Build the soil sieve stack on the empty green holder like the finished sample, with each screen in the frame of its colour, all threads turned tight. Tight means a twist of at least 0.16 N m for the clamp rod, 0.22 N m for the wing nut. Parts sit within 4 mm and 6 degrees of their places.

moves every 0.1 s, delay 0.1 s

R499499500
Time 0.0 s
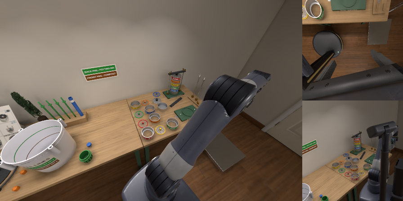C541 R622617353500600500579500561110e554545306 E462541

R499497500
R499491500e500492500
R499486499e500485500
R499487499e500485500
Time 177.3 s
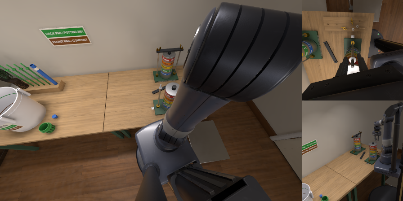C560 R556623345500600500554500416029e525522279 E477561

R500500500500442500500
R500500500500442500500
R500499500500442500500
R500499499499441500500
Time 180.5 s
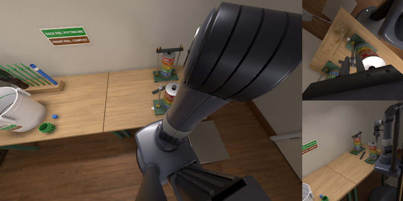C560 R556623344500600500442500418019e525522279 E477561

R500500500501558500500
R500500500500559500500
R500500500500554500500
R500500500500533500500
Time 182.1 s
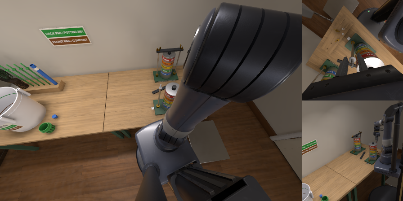C560 R556623344500600500468500405029e525522278 E477561

R501500500500441500500
R500500500500442500500
R500500500500441499500
R500500500500442499500
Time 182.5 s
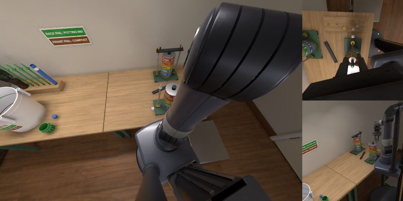C560 R556623344500600500554501416029e525522278 E477561

R500500500499442500500
R500500500499441500500
R500500500500441500500
R500500500500442500500
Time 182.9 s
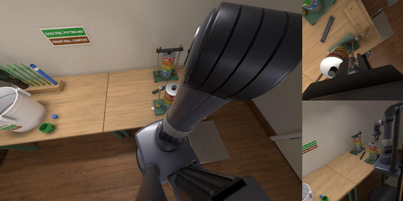C560 R556623344500600500599500489029e525522279 E477561

R500500500500441500500
R500500500500442500500
R500499500500442500500
R500499500500441499500
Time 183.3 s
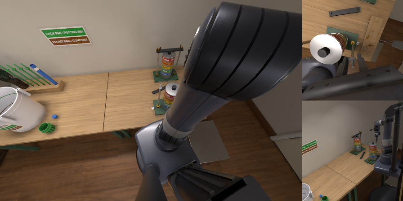C560 R556623345500600500572500570029e525522279 E477561

R500500500501442499500
R500500500500441500500
R500500500500450500480
R500500500500491500500
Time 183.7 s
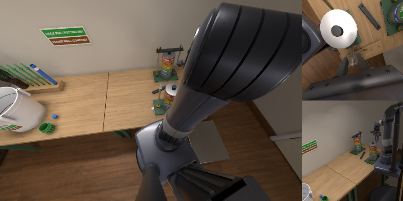C560 R556623345500600500491500600029e525522279 E477561

R500500499500535500500
R500500500500555500500
R500500500500558500500
R501500500500559501500
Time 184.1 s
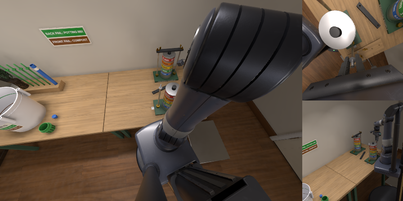C560 R556623344500600500519500598020e525522278 E477561

R500500499500558501500
R500500499500559500500
R500500499500559500500
R500500499500558500500
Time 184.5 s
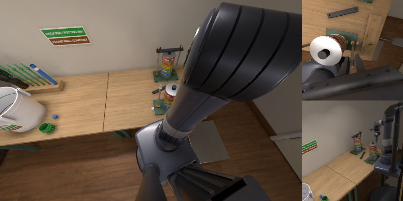C560 R556623344500600500588500547019e525522278 E477561

R500500499500558500500
R500500499500558501500
R500500499500558501500
R500500499500558500500
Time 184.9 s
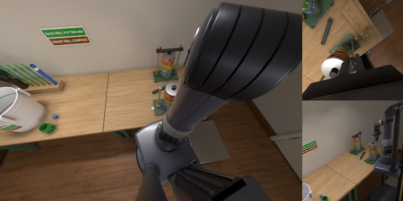C560 R556623344500600500592500461019e525522279 E477561

R500500499500558500500
R500500499501559501500
R500500500501559500500
R500500500500558500500
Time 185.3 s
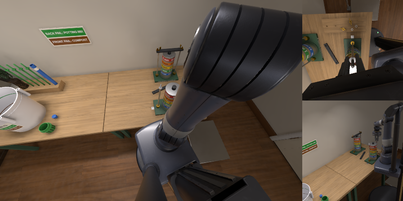C560 R556623344500600500527500404019e525522279 E477561

R500500500500558500500
R500500500501559500500
R500500500501558500500
R500500500501558500500
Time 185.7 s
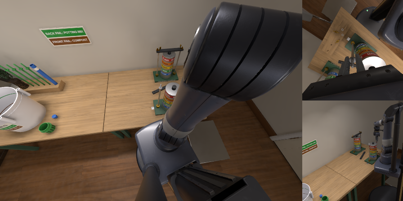C560 R556623344500600500443500418019e525522279 E477561

R500500500501559500500
R500500500500559500500
R500500500500555500500
R500500500500534500500
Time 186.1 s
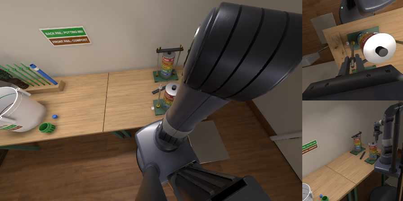C560 R556623344500600500400500493019e525522279 E477561

hold
hold
hold
R500500500500477500510
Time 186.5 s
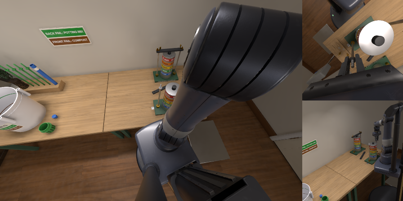C560 R556623344500600500403500522019e525522279 E477561

R500500500500452500500
R500500500500444500500
R500500500500444500500
R500500500500443500500
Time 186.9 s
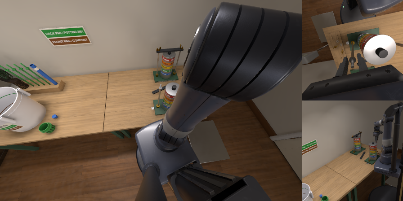C560 R556623344500600500406500467029e525522279 E477561

R500500500500451500480
R500499500500491500500
R500499500500535500500
R500500500500553500500
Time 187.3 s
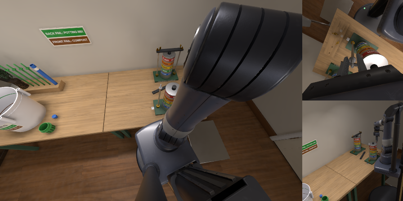C560 R556623344500600500438500422021e525522279 E477561

R500500499500557501500
R500500499500557500500
R500500500500554500500
R500500500500534500500
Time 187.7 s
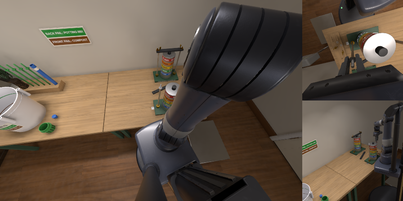C560 R556623344500600500400500493020e525522279 E477561

hold
hold
R500500500500501500500
hold
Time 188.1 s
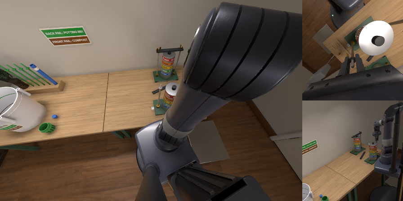C560 R556623344500600500402500522019e525522279 E477561

hold
R500500500500500500513
hold
hold
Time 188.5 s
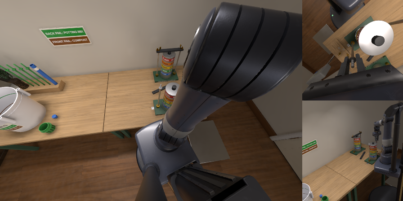C560 R556623344500600500403500523026e525522279 E477561

hold
R500498500
R500486500
R501471500
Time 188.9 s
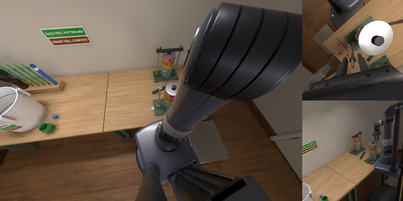C560 R556622344500600500403500523032e525522278 E477561

R501454501
R500443503500499500500
R495443509500493500500
R489450518500485500514
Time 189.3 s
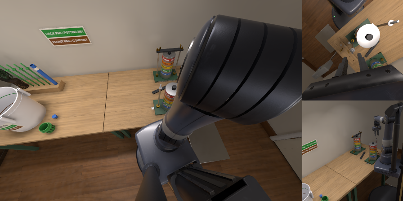C560 R556601345500600500402500521032e521522272 E477561

R477463532500477500500
R466476544499470500500
R460490552499463500500
R459505552500460501500
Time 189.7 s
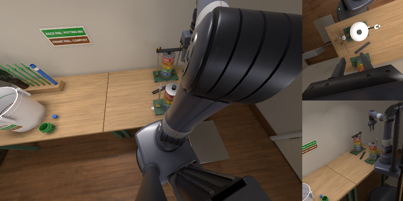C560 R544586361501600500402501483046e524522277 E477561

R463525547500457501500
R470543540501456501500
R479556529501455501500
R486564519501454500500
